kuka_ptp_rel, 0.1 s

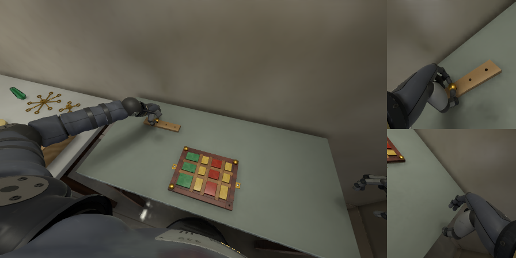R joints 74 111 -93 123 -88 35 168, 359 -443 164, 0 0 -100, 94 35 0, 54, tips 15 12 124, 24 81 126, 6 81 126, -10 40 66, -21 39 59. L joints 42 63 -63 97 41 -46 44, 557 351 33, 0 0 -100, -100 1 0, 8, tips 18 -30 107, 18 -62 108, 6 -45 63, -10 -42 56, -22 -41 51. Torso joints 781. Base. Camera 122 21 634, 58 17 -80, 28 -96 0

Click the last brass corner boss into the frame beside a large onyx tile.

L: PTP_REL {A1 0.39, A2 0.86, A3 -0.11, A4 2.03, A5 1.29, A6 0.00, A7 -1.93}
L: GRIP(0.0)
